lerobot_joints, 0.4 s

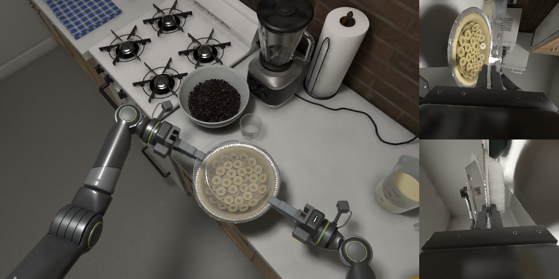R joints -1 39 100 116 -54 13, 497 -265 1047, 53 84 -12, -7 -10 -99, 8. L joints 55 -2 42 80 -99 1, 595 -73 1094, -36 -90 -26, -12 -23 97, 7. Torso joints 833. Camera 274 -172 1836, 45 9 -89, 7 -100 -7
{"right_j1.pos": -1.4, "right_j2.pos": 38.7, "right_j3.pos": 99.5, "right_j4.pos": 115.5, "right_j5.pos": -53.5, "right_j6.pos": 13.0, "right_grip.pos": 7, "left_j1.pos": 55.0, "left_j2.pos": -1.8, "left_j3.pos": 42.3, "left_j4.pos": 80.3, "left_j5.pos": -98.9, "left_j6.pos": 1.4, "left_grip.pos": 6, "t1.pos": 833.0}

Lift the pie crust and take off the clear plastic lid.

{"right_j1.pos": -1.2, "right_j2.pos": 38.6, "right_j3.pos": 99.6, "right_j4.pos": 115.3, "right_j5.pos": -53.6, "right_j6.pos": 12.8, "right_grip.pos": 0, "left_j1.pos": 56.1, "left_j2.pos": 0.3, "left_j3.pos": 39.3, "left_j4.pos": 83.7, "left_j5.pos": -100.1, "left_j6.pos": -0.1, "left_grip.pos": 1, "t1.pos": 833.1}
